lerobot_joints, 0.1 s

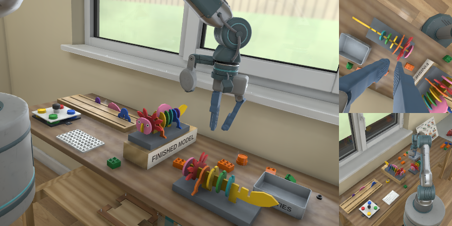R joints 39 45 83 0 52 -60, 527 -404 199, 0 0 -100, -36 93 0, 16. Torso joints 202. Base. Camera -80 -763 481, 70 62 -35, 69 -72 10
{"j1.pos": 39.0, "j2.pos": 45.1, "j3.pos": 82.6, "j4.pos": -0.2, "j5.pos": 52.0, "j6.pos": -60.2, "grip.pos": 18, "t1.pos": 202.3, "forward.pos": 0.0, "left.pos": 0.0, "turn_left.pos": 0.0}

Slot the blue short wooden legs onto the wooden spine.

{"j1.pos": 34.7, "j2.pos": 40.4, "j3.pos": 88.0, "j4.pos": 0.1, "j5.pos": 51.7, "j6.pos": -64.1, "grip.pos": 18, "t1.pos": 202.2, "forward.pos": 0.2, "left.pos": 0.0, "turn_left.pos": 0.0}
